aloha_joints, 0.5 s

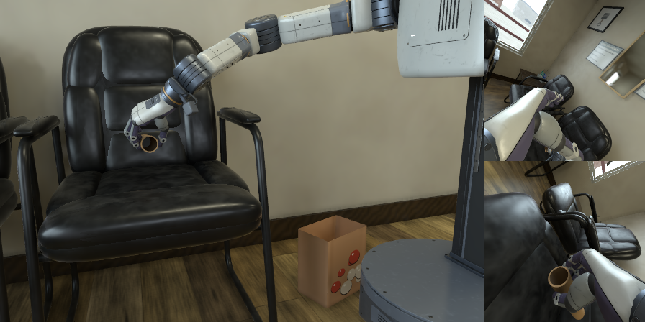R joints 82 37 -106 75 35 -64 51, 703 -331 597, 3 -54 -84, 100 1 3, 37, tips 16 19 124, 22 70 126, 4 72 125, -13 67 122, -27 67 109. L joints 80 14 -12 80 76 -80 64, 612 56 1147, -15 -96 -22, -99 16 -5, 96, tips 15 12 123, 21 -106 124, 4 -106 125, -13 -107 122, -28 -104 102. Torso joints 423. Camera 739 632 743, -28 -94 -21, -96 29 -3
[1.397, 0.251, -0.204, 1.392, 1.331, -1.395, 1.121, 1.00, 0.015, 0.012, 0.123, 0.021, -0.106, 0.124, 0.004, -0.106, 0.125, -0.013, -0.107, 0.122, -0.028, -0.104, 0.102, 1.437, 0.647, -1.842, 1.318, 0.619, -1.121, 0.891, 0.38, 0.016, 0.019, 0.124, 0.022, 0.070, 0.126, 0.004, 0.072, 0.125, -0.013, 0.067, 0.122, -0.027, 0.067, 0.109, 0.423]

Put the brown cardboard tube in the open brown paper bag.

[1.397, 0.251, -0.204, 1.394, 1.330, -1.396, 1.122, 1.00, 0.015, 0.012, 0.123, 0.021, -0.106, 0.124, 0.004, -0.106, 0.125, -0.013, -0.107, 0.122, -0.028, -0.104, 0.102, 1.449, 0.718, -1.828, 1.467, 0.569, -1.101, 0.926, 0.23, 0.016, 0.039, 0.120, 0.021, 0.060, 0.123, 0.004, 0.066, 0.123, -0.012, 0.065, 0.121, -0.027, 0.067, 0.109, 0.423]
